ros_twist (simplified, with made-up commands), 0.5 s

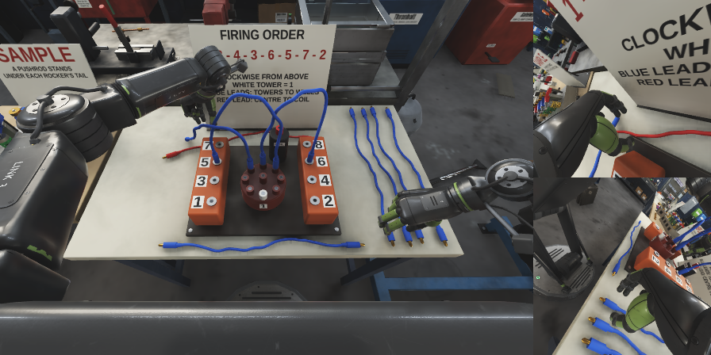R 279 -321 911, 1 -1 -100, 0 100 -1, 40, tips 15 19 124, 24 74 125, 6 74 125, -10 40 66, -21 39 59. L 609 186 939, -20 1 -98, -68 -72 14, 47, tips 15 -16 124, 24 -77 125, 6 -78 125, -10 -41 66, -22 -39 59. Base. Head 0 57. Camera 93 -2 1429, 54 0 -84, 0 -100 0

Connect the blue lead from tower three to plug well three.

right_twist: {linear: {x: 0.000, y: 0.000, z: 0.000}, angular: {x: 0.00, y: 0.00, z: 0.00}}
right_gripper: {position: 0.040}
right_thumb: {thumb_x: 0.000, thumb_y: 0.000, thumb_z: 0.000}
right_index: {index_x: 0.000, index_y: 0.000, index_z: 0.000}
right_middle: {middle_x: 0.000, middle_y: 0.000, middle_z: 0.000}
right_ring: {ring_x: 0.000, ring_y: 0.000, ring_z: 0.000}
right_little: {little_x: 0.000, little_y: 0.000, little_z: 0.000}
left_twist: {linear: {x: 0.002, y: 0.029, z: 0.014}, angular: {x: -0.21, y: -0.04, z: 0.59}}
left_gripper: {position: 0.047}
left_thumb: {thumb_x: 0.000, thumb_y: 0.000, thumb_z: 0.000}
left_index: {index_x: 0.000, index_y: 0.000, index_z: 0.000}
left_middle: {middle_x: 0.000, middle_y: 0.000, middle_z: 0.000}
left_ring: {ring_x: 0.000, ring_y: 0.000, ring_z: 0.000}
left_little: {little_x: 0.000, little_y: 0.000, little_z: 0.000}
cmd_vel: {linear: {x: 0.000, y: 0.000}, angular: {z: 0.000}}
head: {pan: 0.00, tilt: 0.00}
